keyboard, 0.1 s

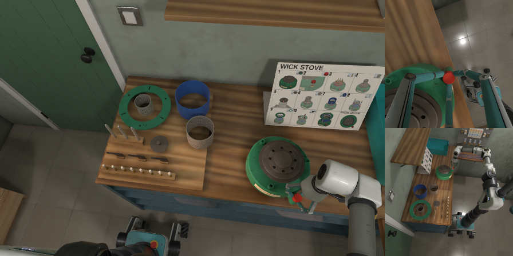R 357 946 172, 0 100 0, -84 0 -55, 26, tips 0 -20 199, 17 9 199, -17 10 199. Base. Camera 1893, -4 89 45, 100 4 0

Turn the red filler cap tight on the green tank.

> e1 x15 thumb 0 -1 0 index 2 1 0 middle -2 0 0
